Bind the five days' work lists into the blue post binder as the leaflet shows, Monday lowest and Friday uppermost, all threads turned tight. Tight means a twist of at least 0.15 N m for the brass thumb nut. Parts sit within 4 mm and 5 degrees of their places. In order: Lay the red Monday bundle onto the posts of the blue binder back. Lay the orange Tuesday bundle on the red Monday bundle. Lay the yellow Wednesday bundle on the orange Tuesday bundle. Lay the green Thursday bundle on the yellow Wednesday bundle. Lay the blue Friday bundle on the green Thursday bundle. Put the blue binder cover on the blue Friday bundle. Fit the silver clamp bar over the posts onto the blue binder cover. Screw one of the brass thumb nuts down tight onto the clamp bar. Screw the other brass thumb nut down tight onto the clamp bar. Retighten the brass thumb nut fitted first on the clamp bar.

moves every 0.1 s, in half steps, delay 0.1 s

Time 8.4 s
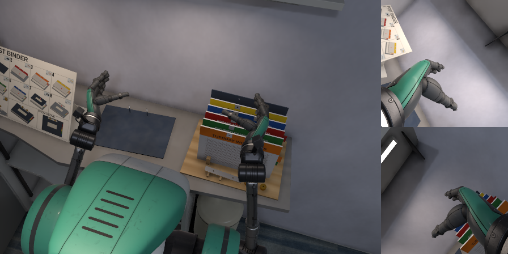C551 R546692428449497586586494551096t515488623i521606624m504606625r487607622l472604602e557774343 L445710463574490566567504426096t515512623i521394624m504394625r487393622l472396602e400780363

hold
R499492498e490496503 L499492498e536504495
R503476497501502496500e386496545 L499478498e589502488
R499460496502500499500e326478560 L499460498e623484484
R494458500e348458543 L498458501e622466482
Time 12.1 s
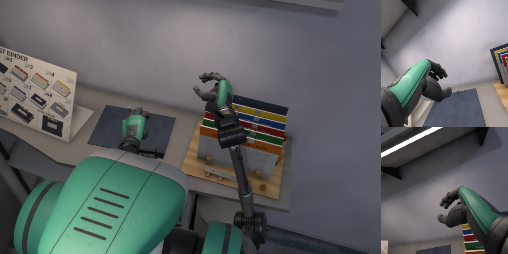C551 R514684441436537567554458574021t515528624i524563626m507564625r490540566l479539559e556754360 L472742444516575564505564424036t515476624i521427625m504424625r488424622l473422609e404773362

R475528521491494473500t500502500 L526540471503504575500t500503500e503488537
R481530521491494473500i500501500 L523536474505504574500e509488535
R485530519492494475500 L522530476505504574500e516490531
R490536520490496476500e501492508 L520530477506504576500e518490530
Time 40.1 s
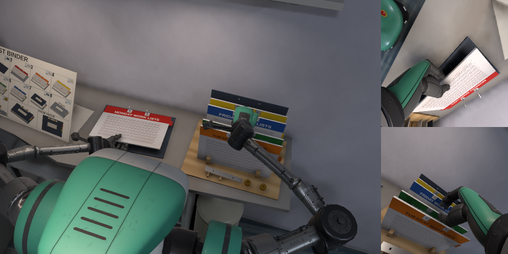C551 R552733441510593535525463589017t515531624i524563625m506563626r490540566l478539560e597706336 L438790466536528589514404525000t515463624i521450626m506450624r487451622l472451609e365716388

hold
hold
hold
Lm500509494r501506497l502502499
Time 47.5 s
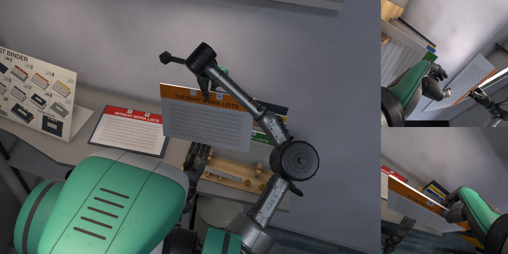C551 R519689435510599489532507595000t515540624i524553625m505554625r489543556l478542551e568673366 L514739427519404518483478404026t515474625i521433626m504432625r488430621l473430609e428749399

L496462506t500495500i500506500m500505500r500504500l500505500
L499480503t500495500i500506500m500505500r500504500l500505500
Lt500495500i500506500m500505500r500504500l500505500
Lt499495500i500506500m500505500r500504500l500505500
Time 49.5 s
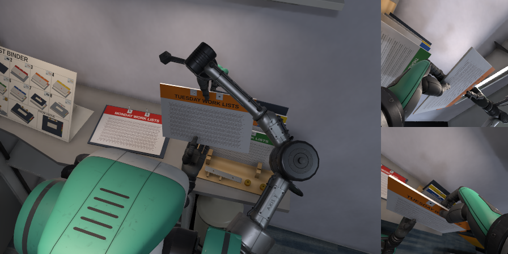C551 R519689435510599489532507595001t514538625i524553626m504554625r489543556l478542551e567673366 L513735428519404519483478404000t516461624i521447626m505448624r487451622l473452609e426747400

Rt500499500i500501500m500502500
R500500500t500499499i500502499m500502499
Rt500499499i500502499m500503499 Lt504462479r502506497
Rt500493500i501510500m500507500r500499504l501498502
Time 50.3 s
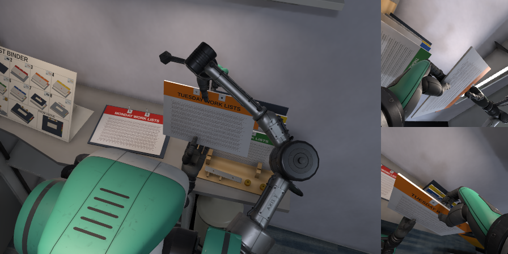C551 R519689435510599489532507595018t515530624i524563625m505563625r490541563l478540555e567673366 L513735428520404519483478404000t516461624i521447626m505449624r488452621l473452609e426747400

Rr500500502l501499504
R499496498r500500502l501499503 L500500500
R498490501r500499502e497492497 L499506498
R499484503e492480494 L488514502498500501500
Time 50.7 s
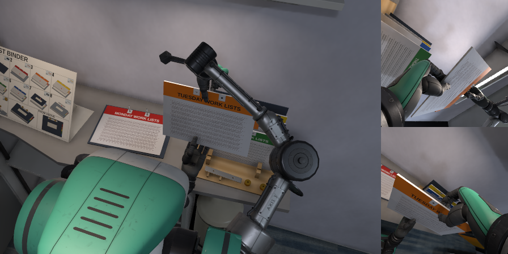C551 R519689435510599489532507595018t515530624i524563625m506563625r490541565l479539559e567672366 L513735428520404519483478404000t516461624i522447626m504449624r487452621l473452609e426747400

R499478504l500500501e489476493 L471522509492500501500
R499478503e490480495 L446526522484500503500r501505497
R497482503 L421528534478500505500e420490507
R496490501 L401528544475500506500e399478505
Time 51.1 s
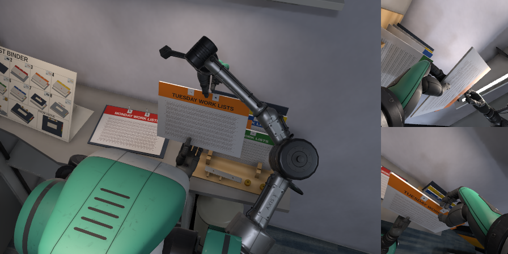C551 R519685436510599489532507595018t515530624i524563625m506563625r490541566l478539560e565669365 L504741432522407528483468407000t516461624i522447626m504449624r487452621l473452609e417747400

L388528551471500507500e389472500
R497502505 L384526552471500507500e384466491
R494514514503498501500 L384526552471500507500e386460484
R486530534505494503500 L387524553471498507500e391454476
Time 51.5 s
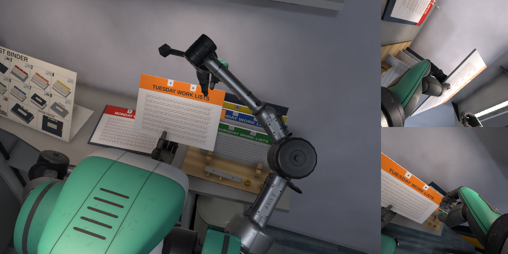C551 R518686437509599490531507595018t515530624i524563625m506563625r490541566l478539560e565669366 L481747443527416547486449415000t516462625i522447626m504449623r487452621l473452609e394740399

R476548556508490504500 L385524554469498508500e395448469
R468564576508488504500 L387526553468500506500e402444462
R461574586510486505500 L389528553468500506500e411442457
R460582591512484505500e473552540 L400532549465500509500t502462479m500505498
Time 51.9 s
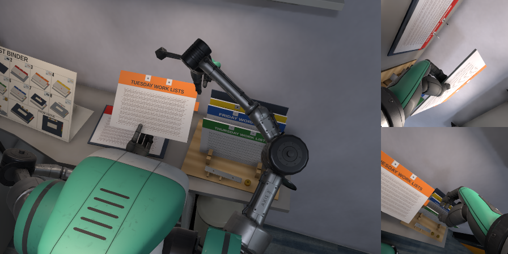C551 R512697451507600495523503597018t515530624i524563625m506564625r490541566l478539560e561675372 L459753454531430564489430429000t516462625i522447626m504449623r487452621l473452609e374730392

R461588588514482506500 L412538541461500510500
R465594581514482506500 L431544533457500512500
R470600571514482506500 L445550526452498513500
R477596558514482506500 L458552520452500513500
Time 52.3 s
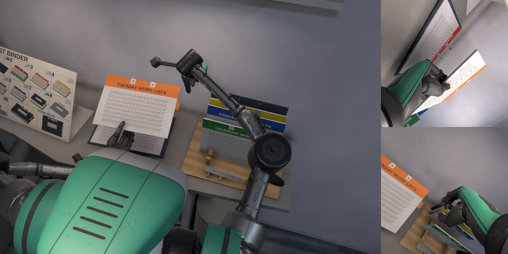C551 R505713466504600502513497599018t515530624i524563625m506564625r490541566l478539560e557683377 L445762461535451580495414449000t516462625i522447626m504449624r487452621l473452608e365722385

R483584545512486505500 L465550515455500510500
R488558529509490503500e500530506 L473538513465500507500
R492534515507494502500e499514504 L482526510475500506500
R497514505 L489514506487500504500
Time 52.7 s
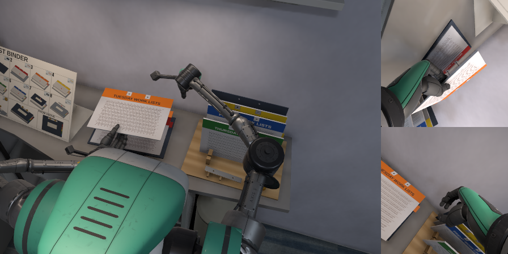C551 R502728475501600509504491600018t515530624i524563625m506564625r490541566l478539560e555693380 L438773465537478590501403476000t516462625i522447626m504449624r487452621l473452608e360717381

L496504501494500502500
R500500500 L498500501
hold
hold
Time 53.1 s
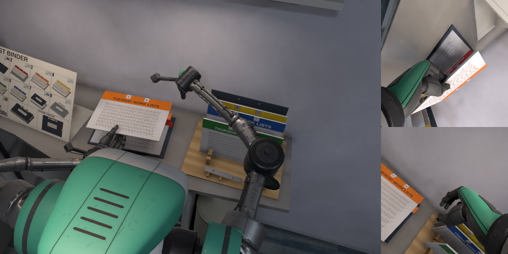C551 R501729475500599510504490599018t515530624i524563625m506564625r490541566l478539560e556694381 L437774465538483591503402481000t516462625i522447626m504449624r487452621l473452608e360716381

hold
hold
L501496497
L501494497
hold
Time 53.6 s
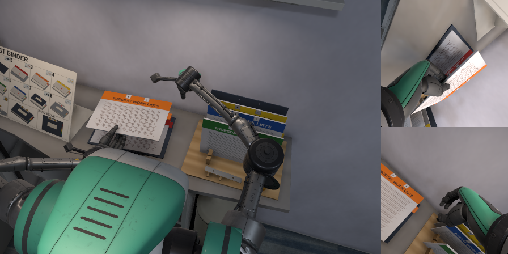C551 R501729475500599510504490599018t515530624i524563625m506564625r490541566l478539560e556694381 L437774465538483591503402481000t516462625i522447626m504449624r487452621l473452608e360716381

hold
L502498499t501462479i497526487
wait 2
L500504500
L500510500498500501500
L501516502496498501500
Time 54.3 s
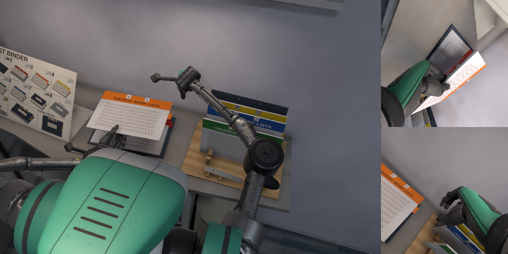C551 R501729475500599510504490599018t515530624i524563625m506564625r490541566l478539560e556694381 L438774465538483591503402481000t515462624i521447626m504449624r487452621l473452608e360716381

L501522502494498502500
L501526502493500504500
L499526503493500504500
L499518503
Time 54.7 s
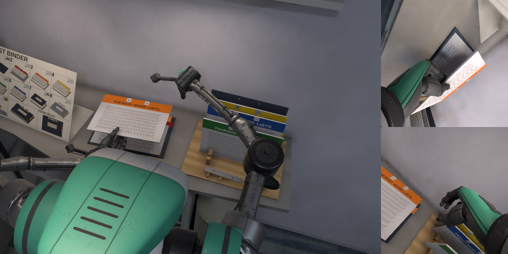C551 R501729475500599510504490599018t515530624i524563625m506564625r490541566l478539560e556694381 L438780466538489592506401486000t515462624i521447626m504449624r487452621l473452608e362718383

L501514502496498501500
L500506500
L500500500500500500500
hold
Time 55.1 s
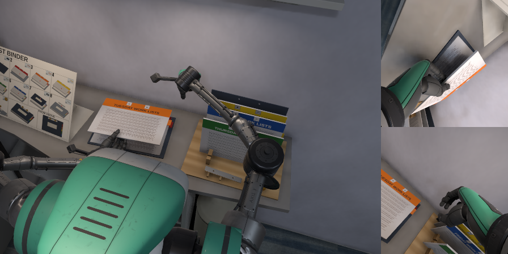C551 R501729475500599510504490599018t515530624i524563625m506564625r490541566l478539560e556694381 L437782466537492593507401489000t515462624i521447626m504449624r487452621l473452608e362718384

hold
hold
L499504498
L497508499504500499500
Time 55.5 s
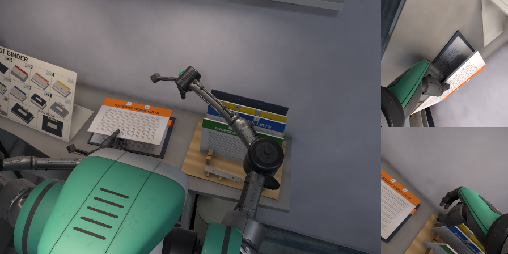C551 R501729475500599510504490599018t515530624i524563625m506564625r490541566l478539560e556694381 L437782466537492592507401488000t515462624i521447626m504449624r487452621l473452608e362718384

L497510499
L500506500501500497500
L504504499497500499500
L506502500496500501500
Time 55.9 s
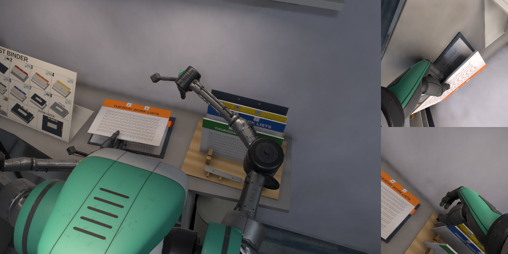C551 R501729475500599510504490599018t515530624i524563625m506564625r490541566l478539560e556694381 L437785466537492593506401488000t515462624i521447626m504449624r487451621l473452608e363719384

L503498501496500501500
L497496503496500501500
L492496502t501462479m500504498r502506497
L494498500498500501500
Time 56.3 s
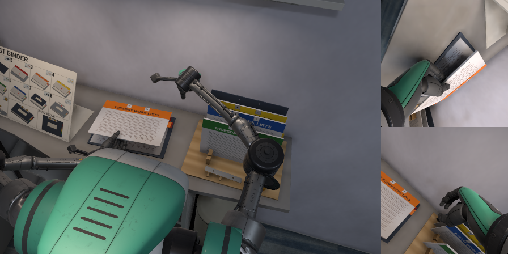C551 R501729475500599510504490599018t515530624i524563625m506564625r490541566l478539560e556694381 L437785466537495593508401492000t515462624i521447626m504449624r487451621l473452608e363718384

L499498496497500499500
L503498495497500499500
L503498497i498527487r501505497
L502498499500500500500
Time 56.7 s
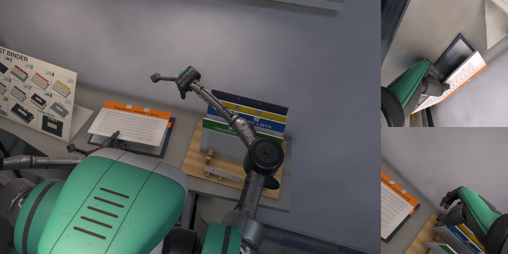C551 R501729475500599510504490599018t515530624i524563625m506564625r490541566l478539560e556694381 L437785466537497593508401494000t515462624i521447626m504448624r488451621l473452608e363718384

hold
hold
R520500498 L501502504490500501500
R544502499503504501500 L502504506478500505500
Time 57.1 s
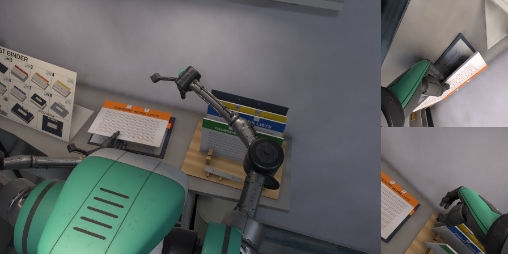C551 R502729475501599510503490599018t515530624i524563625m506564625r490541566l478539560e556694380 L437785466537499593508400496000t514462624i520447626m504448624r488451621l473452608e363718385

R581506497506510500500 L503506503475502506500e507476515
R608508497508512499500 L503506501475502506500
R630510494510514499500 L500506500474500504500r501505498
R635510494510516499500e571512452 L501506497476500504500
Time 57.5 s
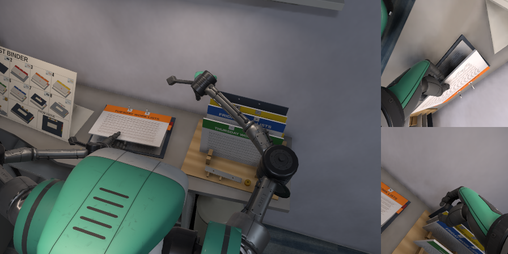C551 R522731475502599515511484598018t515530624i524563625m506564625r490541566l478539560e568696374 L437787467537518591512402514000t514462624i520448626m504448624r488450621l473452609e364713387

R635510496510516499500e562508453 L499506498480500504500
R633512497508516498500e554510453 L499506498484500503500
R632510498508516498500e547508456
R623510496508514498500
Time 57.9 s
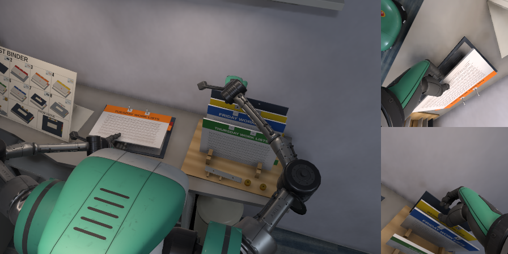C551 R549733475505598521522478595018t515530624i524563625m506564625r490541566l478539560e580698365 L437789466537528589514404524000t514462624i520448626m504448624r489449622l472450609e365712389

R597506496508510498500
R566506496506508498500 Li498525487m501505498r500507496l502504499
R531502498
hold
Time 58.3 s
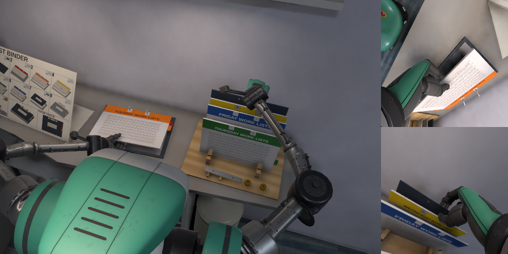C551 R563734475507597525527474593018t515530624i524563625m506564625r490541566l478539560e584700360 L437789466537528589514404524000t514462624i521448626m504448624r488449622l473450610e365712389

hold
hold
hold
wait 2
L498502501
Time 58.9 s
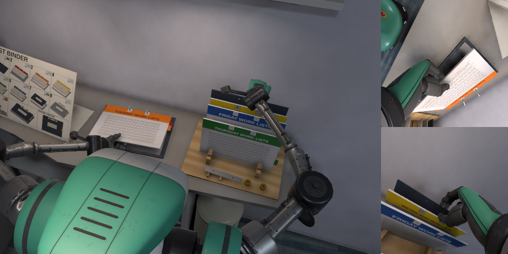C551 R564734475507597525527474593018t515530624i524563625m506564625r490541566l478539560e584700360 L437789466537528589514404524000t514462624i521448626m504448624r487449621l473450610e365712389

Lt503462480l502505498
hold
hold
Rt500502500i499499500m500499500 L500498500490498503500t501479492i499513495m500502499r501504498l501502499
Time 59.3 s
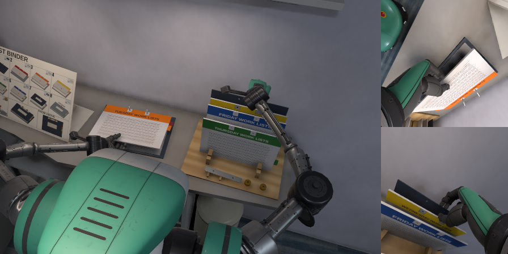C551 R564734475507597525527474593018t515530624i524563625m506564625r490541566l478539560e584700360 L437789466537528589514404524000t514462625i521448626m504448624r487449621l472450610e365712389

Rt501512497i499495499m500495498r500500499l501501498 L500498500482498504500t500499500i500499500m500499500r500499500l500499500
Rt500503500i500499500m500499500r500499500l501500500 L501496502475498506500t500501500l500499500
R500502500t501511496i499494498m500495498r500500499l500500499 L500498500469498508500i499498500m500498500r500498500l500499500
R500510500t499495502i500501501m500501502r500500501l500500501 L502496499465498509500t500501499i500498500m500498500r500498500l500498500
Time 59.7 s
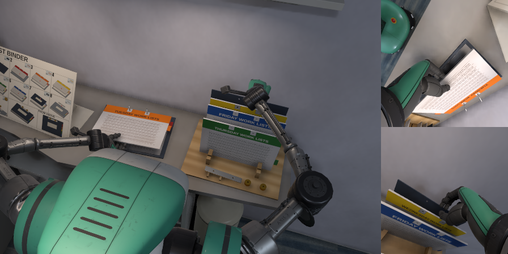C551 R564734475507597525527474593007t516538623i523560625m506560624r490540565l479539559e584700360 L437789466534542584518409538004t514465625i521446626m504446625r487447622l472447610e367709392

R500522500t500503500i500498500m500498500r500500499l500500499 L502496499463498510500t500501499i500497500m500497500r500497500
R499536498t499493502i501503501m500502501r500500501l500500501 L503498495464498512500t501503499i500492499m500495500r500493500l499492500
R499546498 L501500491466500513500i500494499l500492499
R499542498 L500500485474500510500m500497501l500493498
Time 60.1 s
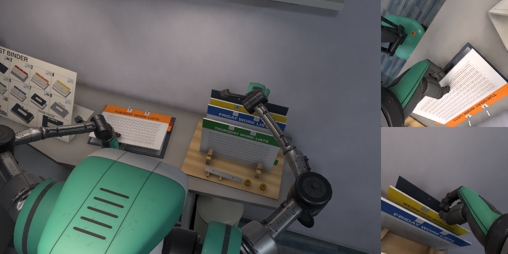C551 R564740475507597525527474593011t515534624i524561625m506561625r490540566l478539560e585702360 L437790465530564571524423559012t514468624i521440625m504441625r487440622l472439610e373707397

R499534498 L496498482481500506500t501499500m500498500r501498500l501497498
R499526498 L495498477487500504500i500501500m500499500l500500499
R499524498e500502500 L493496471l500501500
R500514500 L492486469506500498500i499502500r500501500
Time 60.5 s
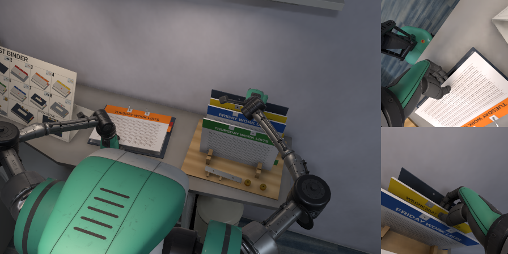C551 R564747475507597525527474593013t515533624i524561625m506561625r490540566l478539560e585705359 L436790460527572564527430566013t515467624i522438626m504439625r488438622l472437609e373707397

R500504500 L491472467517500494500
L491458465524500490500
R499502498 L493452465529500486500
Rt500498501 L495456472527500487500i500499500
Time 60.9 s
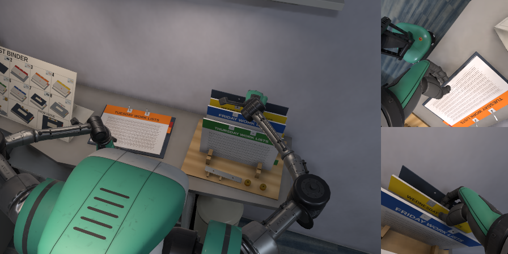C551 R564747475507597525527474593012t515534624i524561625m506561625r490540566l478539560e585704360 L434783454531559574523420555012t515467624i521440625m504439625r488439622l473437609e364706388

L498466480520500491500
Rt500497501 L499480490511500496500
hold
R500500500500502500500
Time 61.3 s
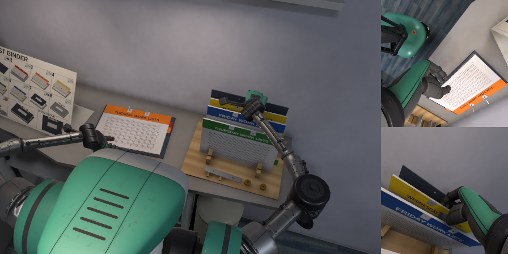C551 R564748475507597525527474593013t515533624i524561625m506561625r490540566l478539560e584704360 L434778452533551580519414547013t515467624i521439625m504439625r488439622l473437609e360706383

Rt500497500
R499500498
Rt501497500
Rt500504500i500495500m500496500 L505498496504500499500t500506500i500494500m500494500r500493500l500494500
L513496494510500497500t500512500i500488500m500489500r500491500l500489500
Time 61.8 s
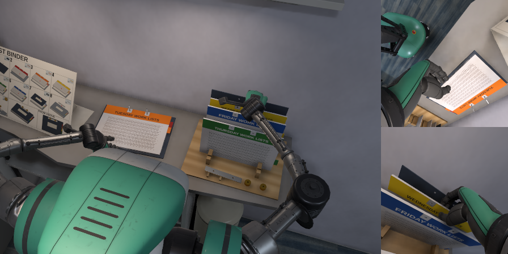C551 R564748475507597524528475593011t515534624i524560625m506560625r490540566l478539560e584704360 L435778452533550580519413546015t515468624i521438625m504438625r488438622l473436609e360706382

Ri500495500m500496500 L532492488522500495500t500513500i500487500m500487500r500486500l500488500
Rt500504500i500495500m500495500 L555486480535500491500t500509500l500491500e511504513
Rt500504500i500495500 L577480473551500488500
Rt500499500m500495500 L593474468562500484500
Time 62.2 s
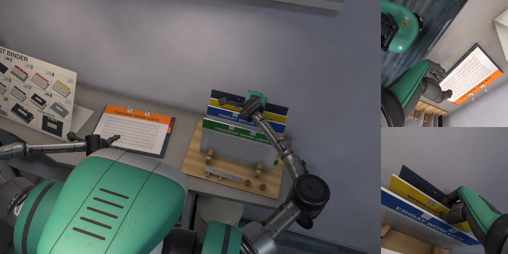C551 R563748474507597525528474593003t515537624i524555626m506556625r490540566l478539560e584704360 L442775449535534587515406531040t515480624i521426625m504425625r488425622l473424609e360707383

Rt502513495i498493497m499495497r500500499l501500499 L604474464567500480500
R501498502t504528487i496488494m499489493r500500497l501500497 L611472466571502479500
R501490502496500501500t505539479i495483491m499485490 L614470468573502479500
R501474502492498502500t505536480r500500497l501500497 L614470468573500479500e625582567
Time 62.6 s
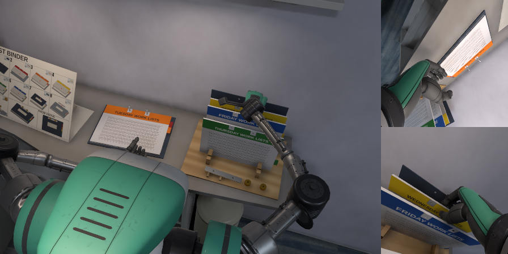C551 R563748475507597524528475593000t515539624i524553625m506554625r490540564l479539557e584704360 L465767443537481591502402479041t515482624i521425625m504425625r488424622l473423609e376719398

R500452500490498503500i495482491m499483490r500500497l501501497 L614470468573500479500e637580555
R500430500490500503500i492483492 L612470468574500481500e644576538
R498408501490500503500t504536480r500500497l500500498 L612470470574500481500e645568519
R496392499t504535481i494482491m499484491l500500498 L612470470574500481500e639566500
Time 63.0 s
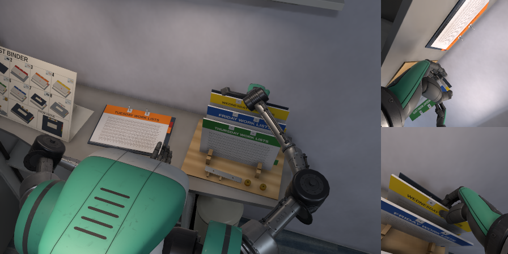C551 R563736475505598517528482594000t516540624i526553625m507554625r490540560l479540554e582699362 L488759436531435569490425434041t515482624i521425625m504425625r488424622l473423609e404734406

R496382499496500501500r500501497l500500498 L611466473572500481500e625572479
R494376500 L608468476570498482500e611576460
R484374503m500484490r500501498l500501498 L596470480563498486500e600564453
R469378508 L577476484551498490500e585542456
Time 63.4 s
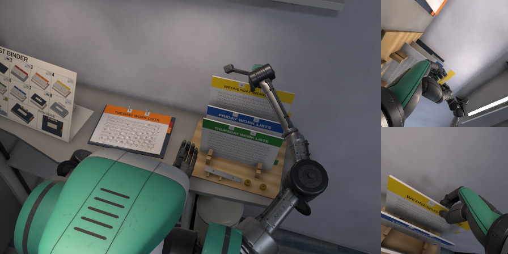C551 R563715475504599515528484595000t516539624i526552625m504554625r490541558l479540552e579692364 L507752431521409535483461409041t515482624i521425625m504425625r488424622l473423609e422745402

R450392508 L553484489534500493500e561526468
R433412501497500499500r500501499l500501499 L528492495518500496500e533516479
R421434483496500499500 L510496499506500500500e511510490
R417452457491502499500 L503498501e501504496
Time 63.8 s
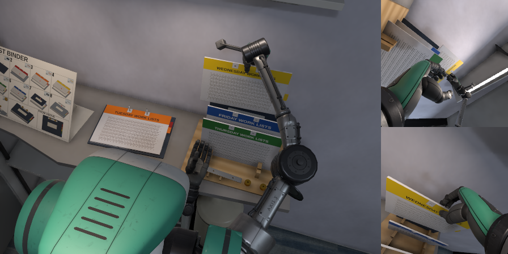C551 R550694475504599514528486595000t516539624i526552625m506554625r490542556l478541551e569680369 L516749428516402514481483403041t515482624i521425625m504425625r488424622l473423609e436751395

R419470430487502498500 L500500500501500502500
R424484407484504497500
R426492394482504497500
R423496390480504496500e507478481
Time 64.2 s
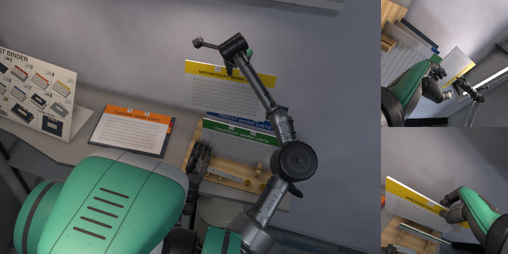C551 R535690458507600505530494595000t516539624i526552625m506554625r490542556l478541551e569676367 L516749428517402514481483403041t515482624i521425625m504425625r488424622l473423609e436752395

R426494395480502498500e500474485
R432496406480502498500e493476492
R446496423485502499500
R461496445489502497500i493482491r499501499
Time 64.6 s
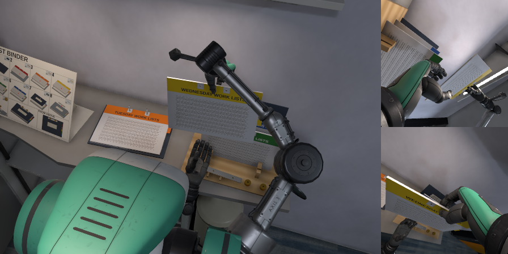C551 R522690439509599494531503595000t516539624i526552625m506554625r490542556l478541551e569672364 L516749428517402514482483403041t515482624i521425625m504425625r488424622l473423609e436752395

R477498467491502499500
R491500486
hold
hold
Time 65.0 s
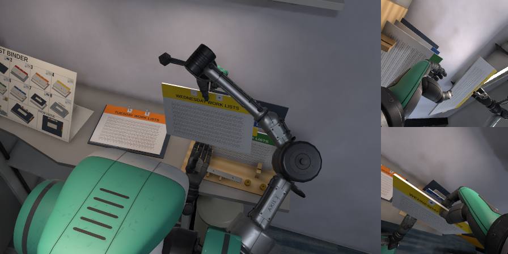C551 R519690434510599490532506594000t515540624i522553625m506553624r489543556l478542550e568671365 L516749428517402514482483403041t515482624i521425625m504425625r488424622l473423609e436752395

hold
L498476501499504498500t500498500i500502500m500502500r500503500l500503500
Rt504535481m499485492 L496454501501508497500t500495500i500505500m500505500r500506500l500506500
L496440506501508497500t500495500i500505500
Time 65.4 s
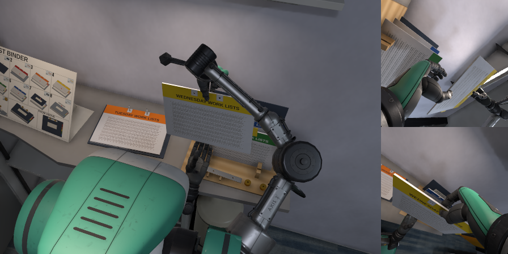C551 R519690434509599490532507594000t515540624i522553625m506553624r489543556l478542550e568671365 L516747428516402514480483404039t515481624i521426625m504426625r488426622l473424609e435751395

L494442506t500496500i500505500m500505500r500506500l500505500
L496452506t500496500i500505500m500505500r500506500l500505500
L497466503i500505500m500505500r500506500l500505500
L499482503t500496500i500505500m500505500r500506500l500505500
